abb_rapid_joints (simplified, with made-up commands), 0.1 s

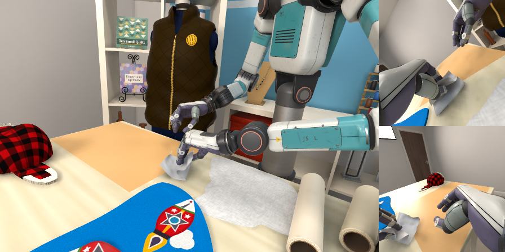R joints -1 30 -50 114 -35 -38 115, 394 8 862, 37 68 -63, 93 -34 18, 21, tips 15 30 122, 21 65 123, 4 66 123, -13 66 120, -28 68 108. L joints -12 44 -29 109 27 -7 1, 394 153 817, 43 -26 -87, -69 52 -50, 0, tips 15 -43 123, 21 -54 121, 3 -48 123, -12 -48 120, -28 -50 106. Torso joints 502. Camera 481 741 1122, -15 -93 -32, -99 14 6
T_ROB_R: MoveAbsJ [-1.2,30.2,-50.2,114.1,-35.5,-38.4,114.8], v10, fine, tool0;
T_ROB_R: g_MoveTo 20.7;
T_ROB_R: Set_thumb [14.8,29.5,121.6];
T_ROB_R: Set_index [21.4,64.9,122.8];
T_ROB_R: Set_middle [4.0,65.5,122.8];
T_ROB_R: Set_ring [-12.7,65.5,119.9];
T_ROB_R: Set_little [-27.8,67.6,108.2];
T_ROB_L: MoveAbsJ [-11.9,44.4,-28.7,108.5,26.8,-6.9,0.9], v10, fine, tool0;
T_ROB_L: g_MoveTo 0.0;
T_ROB_L: Set_thumb [14.8,-42.8,123.0];
T_ROB_L: Set_index [20.5,-53.6,120.7];
T_ROB_L: Set_middle [3.2,-47.8,123.4];
T_ROB_L: Set_ring [-12.3,-48.1,119.8];
T_ROB_L: Set_little [-28.0,-49.9,106.2];
Set_torso [502.4];

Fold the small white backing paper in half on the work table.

T_ROB_R: MoveAbsJ [-1.2,30.1,-50.2,114.0,-35.4,-38.4,114.8], v10, fine, tool0;
T_ROB_R: g_MoveTo 20.4;
T_ROB_R: Set_thumb [15.0,29.8,121.5];
T_ROB_R: Set_little [-27.8,67.8,108.2];
T_ROB_L: MoveAbsJ [-11.4,46.9,-30.8,108.5,27.9,-6.9,1.3], v100, fine, tool0;
T_ROB_L: Set_thumb [17.9,-66.5,110.6];
T_ROB_L: Set_index [19.6,-40.8,115.6];
T_ROB_L: Set_middle [4.6,-40.8,119.9];
T_ROB_L: Set_ring [-12.3,-48.5,119.8];
